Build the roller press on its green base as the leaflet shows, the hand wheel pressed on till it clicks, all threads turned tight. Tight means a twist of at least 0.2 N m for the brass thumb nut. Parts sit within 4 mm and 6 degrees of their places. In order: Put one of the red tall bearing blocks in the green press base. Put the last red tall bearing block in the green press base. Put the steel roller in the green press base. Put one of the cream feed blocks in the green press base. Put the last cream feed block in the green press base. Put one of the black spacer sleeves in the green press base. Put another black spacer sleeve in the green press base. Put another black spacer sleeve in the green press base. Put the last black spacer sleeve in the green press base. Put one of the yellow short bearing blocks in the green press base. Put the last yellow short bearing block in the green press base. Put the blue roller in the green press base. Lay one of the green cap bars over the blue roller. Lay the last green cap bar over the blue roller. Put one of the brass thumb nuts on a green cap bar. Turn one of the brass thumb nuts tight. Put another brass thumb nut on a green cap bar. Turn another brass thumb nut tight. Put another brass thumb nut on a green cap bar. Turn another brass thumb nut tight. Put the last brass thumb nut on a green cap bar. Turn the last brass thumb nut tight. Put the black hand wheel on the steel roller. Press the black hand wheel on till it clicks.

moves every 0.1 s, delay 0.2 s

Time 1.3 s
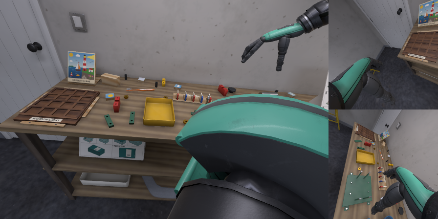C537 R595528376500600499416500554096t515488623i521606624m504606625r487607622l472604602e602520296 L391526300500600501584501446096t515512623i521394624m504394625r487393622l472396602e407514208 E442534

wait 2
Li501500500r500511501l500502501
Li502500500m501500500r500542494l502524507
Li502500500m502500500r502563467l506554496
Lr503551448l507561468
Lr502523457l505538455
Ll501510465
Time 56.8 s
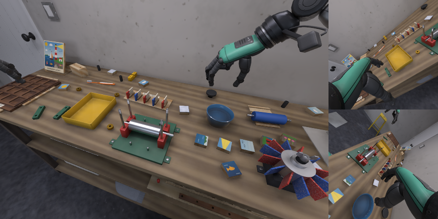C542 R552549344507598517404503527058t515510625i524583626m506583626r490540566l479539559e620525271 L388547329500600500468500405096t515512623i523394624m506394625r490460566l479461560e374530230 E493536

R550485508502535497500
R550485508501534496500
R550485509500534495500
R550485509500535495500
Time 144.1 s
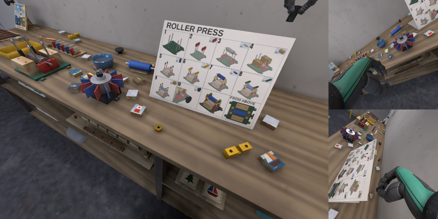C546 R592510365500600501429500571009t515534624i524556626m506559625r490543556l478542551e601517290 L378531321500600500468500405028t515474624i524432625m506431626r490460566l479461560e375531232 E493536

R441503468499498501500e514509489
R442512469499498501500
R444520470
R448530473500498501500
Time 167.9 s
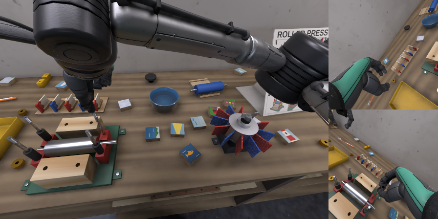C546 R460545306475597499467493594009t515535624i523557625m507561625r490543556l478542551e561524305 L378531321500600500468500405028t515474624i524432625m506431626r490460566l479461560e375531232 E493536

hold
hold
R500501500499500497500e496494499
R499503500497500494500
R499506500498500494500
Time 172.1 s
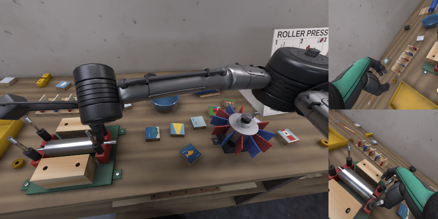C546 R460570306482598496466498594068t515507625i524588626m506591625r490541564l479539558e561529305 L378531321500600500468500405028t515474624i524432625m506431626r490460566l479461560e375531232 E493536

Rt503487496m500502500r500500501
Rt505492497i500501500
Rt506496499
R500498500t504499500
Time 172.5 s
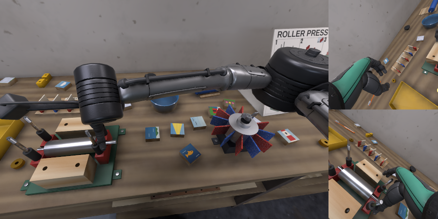C546 R460570306482598496466498594096t513487622i524603625m506605625r490541566l478539560e561529305 L378531321500600500468500405028t515474624i524432625m506431626r490460566l479461560e375531232 E493536

R501490500t504502501
R503480500t505504502
R516473501500502499500t504505502
R531471502500504498500t499505502
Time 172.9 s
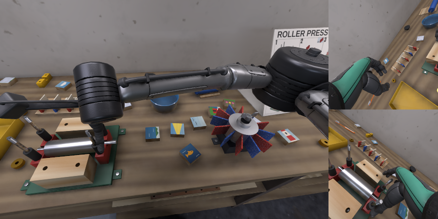C546 R460569306482598496466498594096t516483621i524604625m506604625r490540566l478539560e561528305 L378531321500600500468500405028t515474624i524432625m506431626r490460566l479461560e375531232 E493536

R546470503500506497500t496503501e536484494
R555470503500506497500t496502501e543484490
R559470503500507496500e547484486
R559471504500507496500t499500500
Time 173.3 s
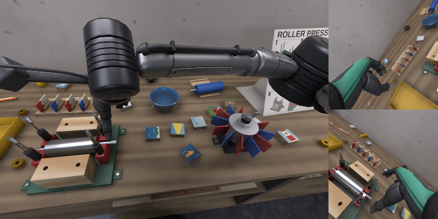C546 R469559306483599497470498595096t519488623i524604625m506604625r490540566l478539560e570523304 L378531321500600500468500405028t515474624i524432625m506431626r490460566l479461560e375531232 E493536

R558469504500507496500t499500500
R559471504500507496500
R559470504500507496500
R560471504500507496500
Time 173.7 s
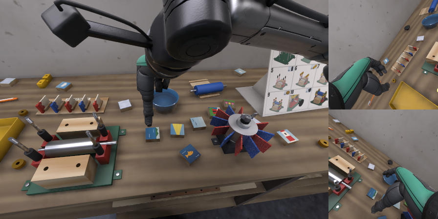C546 R495546309488599499480499598096t515490624i524604625m506604625r490540566l478539560e589519297 L378531321500600500468500405028t515474624i524432625m506431626r490460566l479461560e375531232 E493536

R561473504500507496500
R562477504500507496500e539498462
R563481504500508496500e537500459
R564486504500508496500e534504457
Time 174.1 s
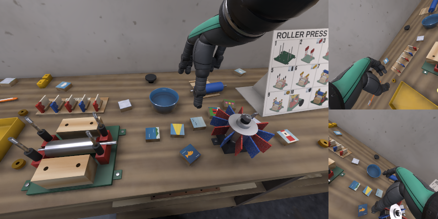C546 R520534310492600500490499599096t515490624i524604625m506604625r490540566l478539560e606517285 L378531321500600500468500405028t515474624i524432625m506431626r490460566l479461560e375531232 E493536

R564492504499508496500e530509455
R565495505499508495500e527509453
R565498505499508495500
R565499504500508496500
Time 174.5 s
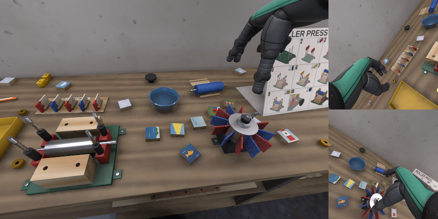C546 R542528312496600501500499600096t515490624i524604625m506604625r490540566l478539560e621519267 L378531321500600500468500405028t515474624i524432625m506431626r490460566l479461560e375531232 E493536

R565500504500508496500
R565500505499508496500
R565500505499508496500
R564500505500508496500
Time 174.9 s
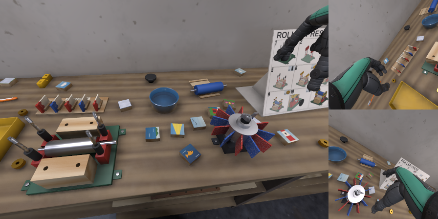C546 R569528314501600500511500599096t515490624i524604625m506604625r490540566l478539560e629523247 L378531321500600500468500405028t515474624i524432625m506431626r490460566l479461560e375531232 E493536

R564500505500508496500
R564501505499508496500e501505480
R565504505499508496500e500505483
R564508505499508496500e500504484
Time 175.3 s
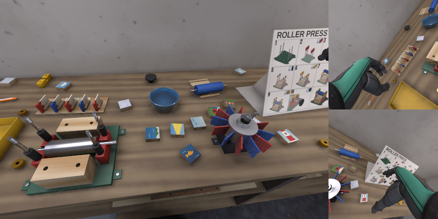C546 R600528316507600498523500597096t515490624i524604625m506604625r490540566l478539560e630525233 L378531321500600500468500405028t515474624i524432625m506431626r490460566l479461560e375531232 E493536

R562515505499508496500e499501485
R560520505500508496500e499501485
R558528505499507496500e499502487
R556530505499507496500e499500490
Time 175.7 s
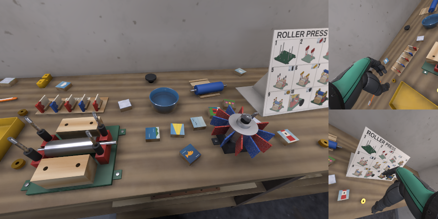C546 R626531318511599495534501594096t515490624i524604625m506604625r490540566l478539560e630526226 L378531321500600500468500405028t515474624i524432625m506431626r490460566l479461560e375531232 E493536

R555535505499507496500e499499493
R555535505499507497500e500500499
R554535506499506497500e501501505
R554535506499506497500
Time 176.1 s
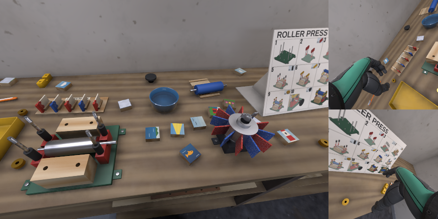C546 R650543319515598492543501590096t515490624i524604625m506604625r490540566l478539560e630526222 L378531321500600500468500405028t515474624i524432625m506431626r490460566l479461560e375531232 E493536

R554536506499507496500
R553535506499507497500
R551534507500506497500
R548532507500506497500
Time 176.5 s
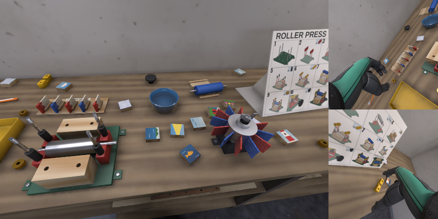C546 R673558321518598488552501586096t515490624i524604625m506604625r490540566l478539560e630527226 L378531321500600500468500405028t515474624i524432625m506431626r490460566l479461560e375531232 E493536

R537525505500505497500
R524517504500503498500
R511508503
hold
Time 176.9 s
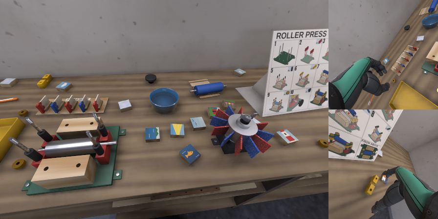C546 R691570323519597485558501581096t515490624i524604625m506604625r490540566l478539560e630527235 L378531321500600500468500405028t515474624i524432625m506431626r490460566l479461560e375531232 E493536

hold
hold
R500508506
R500517510500500499500
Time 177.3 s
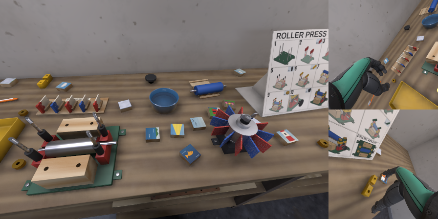C546 R696573323520597485560500580096t515490624i524604625m506604625r490540566l478539560e630527237 L378531321500600500468500405028t515474624i524432625m506431626r490460566l479461560e375531232 E493536

R500524511
R500526509
R500524505
R500520502
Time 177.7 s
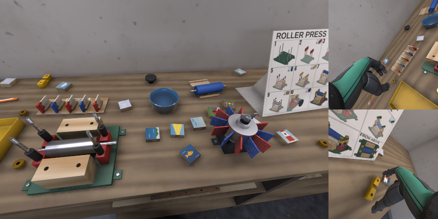C546 R696579326521597485560500580096t515490624i524604625m506604625r490540566l478539560e630528240 L378531321500600500468500405028t515474624i524432625m506431626r490460566l479461560e375531232 E493536

R500511500
hold
hold
hold
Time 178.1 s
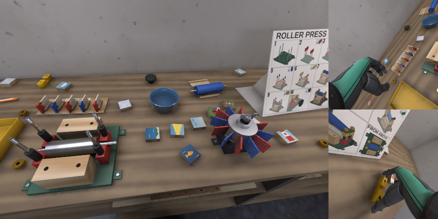C546 R696587328521597485560500580096t515490624i524604625m506604625r490540566l478539560e630529242 L378531321500600500468500405028t515474624i524432625m506431626r490460566l479461560e375531232 E493536

R501500499t500505501i500495501m500494500
R502501499t500511500i500489500m500489500
R502501499t500513500i500489500m500488500
Rt500510500i500491499m500489500
R500500500t500504501i499500501m500499500
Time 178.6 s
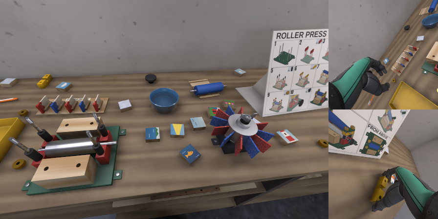C546 R696588327521597485560499580088t515496625i524597626m506598625r490540566l478539560e630529242 L378531321500600500468500405028t515474624i524432625m506431626r490460566l479461560e375531232 E493536

Rt500518502i499495502m500494500r500500497l501500498
Rt501531501i499489502m500489500
Rt501532499i499485501m500485499r500500497l501500497
Rt501531498i499483500m499483498r500500497
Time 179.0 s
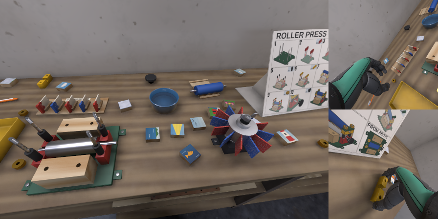C546 R696588327521597485560499580081t516498624i524594626m506594625r490540566l478539560e630529242 L378531321500600500468500405028t515474624i524432625m506431626r490460566l479461560e375531232 E493536

Rl501500497
Rt502531498r500500497
R500498499r500500497l500500498
R499489499m500484499l500500498
R498478500r500501497l500500498
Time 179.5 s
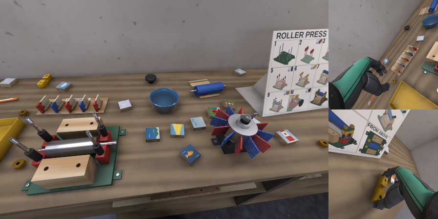C546 R696588327521597485560500580078t515501625i524594626m506594625r490540561l479539555e630529243 L378531321500600500468500405028t515474624i524432625m506431626r490460566l479461560e375531232 E493536

R490469500500499500500
R479465499500498500500l500501498
R464463499500496500500e502499478
R452465499500495500500r500501499l500501499e501499476
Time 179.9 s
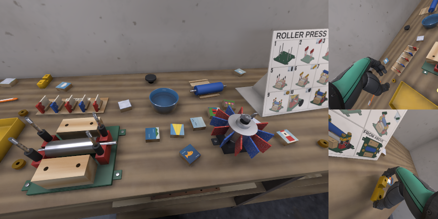C546 R695581327521597485559500581078t515501625i524594626m506594625r490541558l479539553e630528240 L378531321500600500468500405028t515474624i524432625m506431626r490460566l479461560e375531232 E493536

R444469500500494500500e501500480
R441472500500494500500
R439475499500494501500t501532498r499501499l500501499
R439476499499494501500
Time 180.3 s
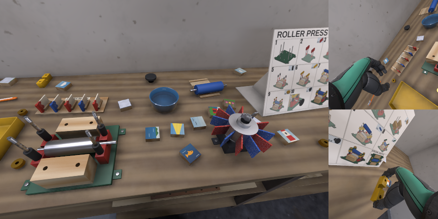C546 R677566327523596487554499584078t515501625i524594626m506594625r490542557l478541551e630527231 L378531321500600500468500405028t515474624i524432625m506431626r490460566l479461560e375531232 E493536

R439476500499494501500
R438477500499494501500
R438477500500494501500e500501508
R438477500500493501500e501504511
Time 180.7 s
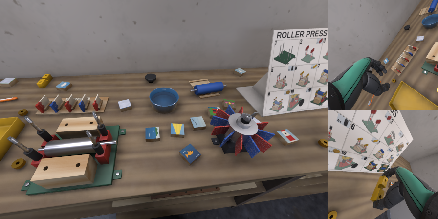C546 R653556327524596489546499589078t515501625i524594626m506594625r490542556l478541551e630526227 L378531321500600500468500405028t515474624i524432625m506431626r490460566l479461560e375531232 E493536

R438476500499493501500
R438475500499494501500
R438477499499494501500
R438477500500493501500
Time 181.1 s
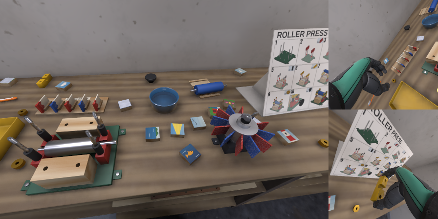C546 R628546327525596491538499592078t515501625i524594626m506594625r490542556l478542550e630527231 L378531321500600500468500405028t515474624i524432625m506431626r490460566l479461560e375531232 E493536

R440477500500493500500
R444479500499494500500
R457484500499496501500
R471489500500497501500
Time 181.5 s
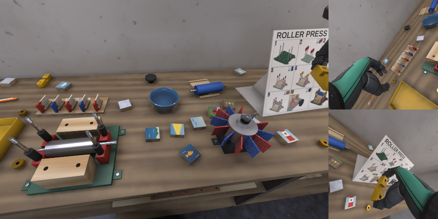C546 R603537327526596494530498595078t515501625i524594626m506594625r490542556l478542550e629525243 L378531321500600500468500405028t515474624i524432625m506431626r490460566l479461560e375531232 E493536

R486494499
hold
hold
hold
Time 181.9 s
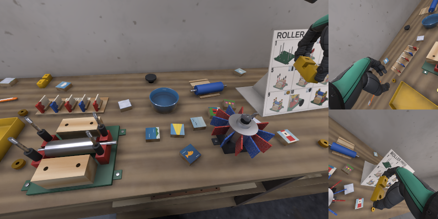C546 R590532326526596494525499597078t515501625i524594626m506594625r490542556l478542550e627524253 L378531321500600500468500405028t515474624i524432625m506431626r490460566l479461560e375531232 E493536

hold
B500505500
B499514500
B499525500
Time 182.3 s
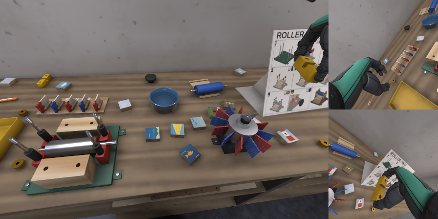C546 R590532326526597494525499597078t515501625i524594626m506594625r490542556l478542550e627524253 L378531321500600500468500405028t515474624i524432625m506431626r490460566l479461560e375531232 E493536

Rt500531498r500501500 B498535500
B498543500
B498550500
B498554500
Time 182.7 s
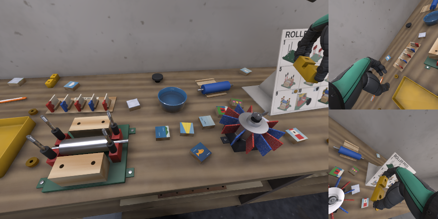C546 R590532326525597494525499597078t515501625i524594626m506594625r490543556l478542550e629524253 L378531321500600500468500405028t515474624i524432625m506431626r490460566l479461560e377531232 E493536

B497557500
B497557500
B497557500
B497553500
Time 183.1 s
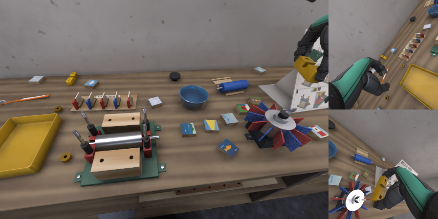C546 R590532326525597494525499597078t515501625i524594626m506594625r490543556l478542550e627524253 L378531321500600500468500405028t515474624i524432625m506431626r490460566l479461560e375531232 E493536

B498548500
B498541500
B499533500
B499523500
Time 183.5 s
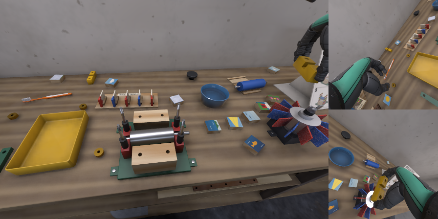C546 R590532327526596494525499597078t515501625i524594626m506594625r490543556l478542550e628524253 L378531321500600500468500405028t515474624i524432625m506431626r490460566l479461560e376531232 E493536

B500513500
hold
hold
hold
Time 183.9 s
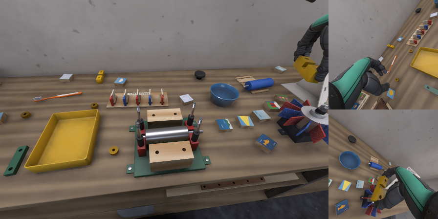C546 R590532326526596494525499597078t515501625i524594626m506594625r490543556l478542550e628524253 L378532321500600500468500405028t515474624i524432625m506431626r490460566l479461560e376531232 E493536

hold
hold
hold
hold
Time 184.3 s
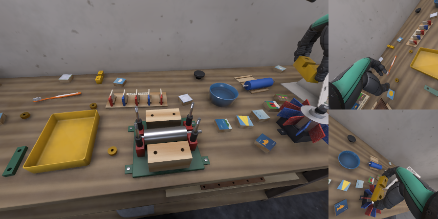C546 R590532326525597494525499597078t515501625i524594626m506594625r490543556l478542550e627524253 L378531321500600500468500405028t515474624i524432625m506431626r490460566l479461560e375531232 E493536

hold
R491501498500499500500
R478501495500498500500
R461503492500496500500t502531499
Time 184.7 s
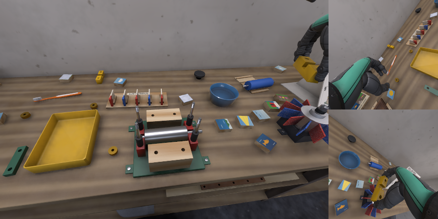C546 R590532326526597494525499597078t515501625i524594626m506594625r490543556l478542550e627524253 L378531321500600500468500405028t515474624i524432625m506431626r490460566l479461560e375531232 E493536

R449504490500495500500
R442505488500494500500
R440505487500493500500e479493539
R439506487499493500500e477484537
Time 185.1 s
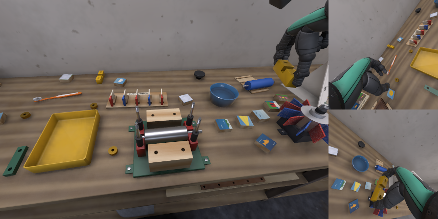C546 R573534323526596496520499598078t515501625i524594626m506594625r490543556l478542550e624523260 L378531321500600500468500405028t515474624i524432625m506431626r490460566l479461560e375531232 E493536

R438506487499493501500e471477536
R438505486500494501500e467474535
R438505486500493501500e463468529
R438505486500493501500e460460523
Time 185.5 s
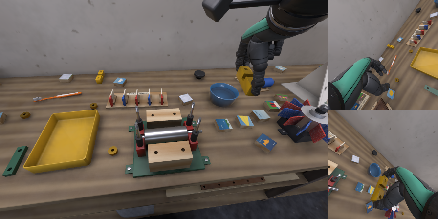C546 R548536318526596498510499600078t515501625i524594626m506594625r490543556l478542550e614517276 L378531321500600500468500405028t515474624i524432625m506431626r490460566l479461560e375531232 E493536

R438506487500493501500e456454516
R438504487500493501500e453451509
R439504487500493501500e448455505
R439505486500494501500e445469508
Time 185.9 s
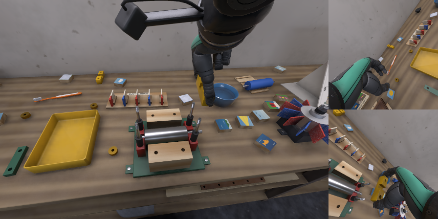C546 R522539312527596501500499600078t515501625i524594626m506594625r490543556l478542550e598502287 L378531321500600500468500405028t515474624i524432625m506431626r490460566l479461560e375531232 E493536

R439505486500494501500
R443505488499494501500
R450507490499494501500
R468511493500496501500
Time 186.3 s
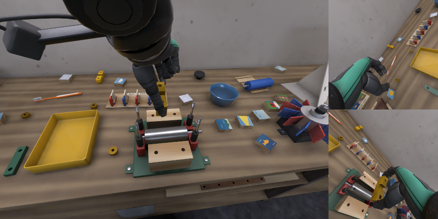C546 R498542307527596503492499600078t515501625i524594626m506594625r490543556l478542550e575488290 L378531321500600500468500405028t515474624i524432625m506431626r490460566l479461560e375531232 E493536

R486515497
R498510500
R501504500
hold
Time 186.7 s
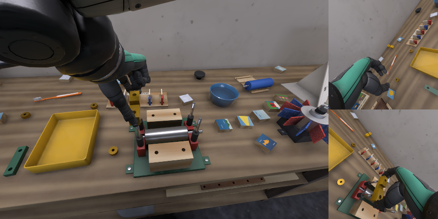C546 R486547305527596504488499599078t515501625i524594626m506594625r490543556l478542550e561489293 L378531321500600500468500405028t515474624i524432625m506431626r490460566l479461560e375531232 E493536

hold
R500503502
R500508504499501499500e497500500
R500511503499501498500
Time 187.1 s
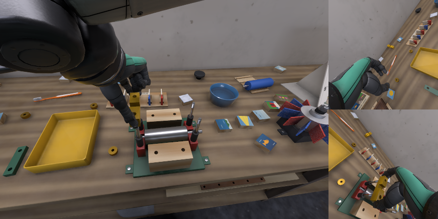C546 R486547305526596504488499599078t515501625i524594626m506594625r490543556l478542550e561489294 L378531321500600500468500405028t515474624i524432625m506431626r490460566l479461560e375531232 E493536

R500510501
R500510500
R501510500
R501510500
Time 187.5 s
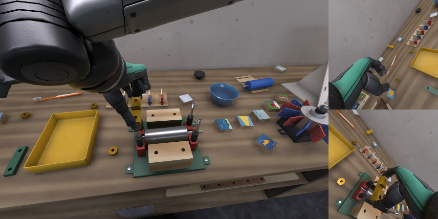C546 R487552306528596503489500599078t515501625i524594626m506594625r490543556l478542550e560490294 L378531321500600500468500405028t515474624i524432625m506431626r490460566l479461560e375531232 E493536

R500508500
hold
R500501500
R500500499
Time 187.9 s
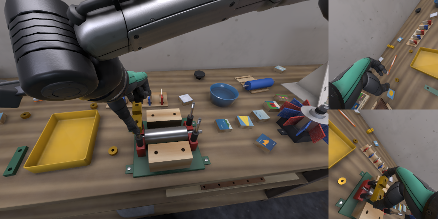C546 R487556306528596503489500599078t515500625i524594626m506594625r490543556l478542550e559491295 L378531321500600500468500405028t515474624i524432625m506431626r490460566l479461560e375531232 E493536

hold
R500500500t502535498i500483501m499483499
R500506500t502537497i500482501m499482498
R500512500i499481501m499481498
R500516500
